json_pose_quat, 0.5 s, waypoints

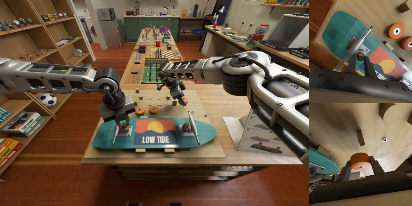R 547 -167 72, -6 -57 -82, 99 -11 0, 53. L 368 129 105, 0 0 -100, 47 -89 0, 23. Base. Head 0 45. Camera 121 0 475, 71 0 -71, 0 -100 0
{"right": {"position": [0.547, -0.167, 0.072], "rotation": [0.201, 0.709, 0.638, -0.223], "gripper": 0.053}, "left": {"position": [0.368, 0.129, 0.105], "rotation": [0.001, 0.971, 0.239, -0.001], "gripper": 0.023}, "base": [0.000, 0.000, 0.000], "head": [-0.002, 0.786]}

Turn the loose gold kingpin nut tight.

{"right": {"position": [0.546, -0.167, 0.072], "gripper": 0.043}, "left": {"rotation": [0.002, 0.849, 0.529, 0.000], "gripper": 0.000}, "head": [-0.004, 0.784]}
